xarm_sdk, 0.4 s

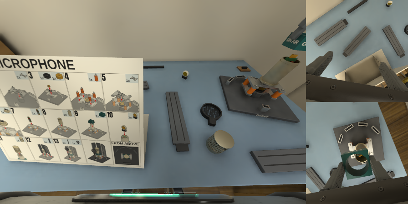R 460 -460 260, 9 -2 -100, -25 -97 -1, 57. L 464 196 361, 18 -18 -97, -71 -70 0, 110. Base. Head 0 50. Camera 117 0 363, 64 0 -77, 0 -100 0
right.set_servo_cartesian([459.6, -460.0, 260.4, -179.7, -5.5, -14.4])
right.set_gripper_position(441)
left.set_servo_cartesian([463.8, 196.4, 361.1, -179.8, -15.0, -45.4])
left.set_gripper_position(850)
base.move(0.0, 0.0, 0.0)
head.move(0.1, 49.9)

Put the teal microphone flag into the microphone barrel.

right.set_servo_cartesian([455.4, -470.4, 250.8, -180.4, -5.3, -13.9])
right.set_gripper_position(403)
left.set_servo_cartesian([464.0, 196.8, 360.8, -179.8, -15.0, -45.3])
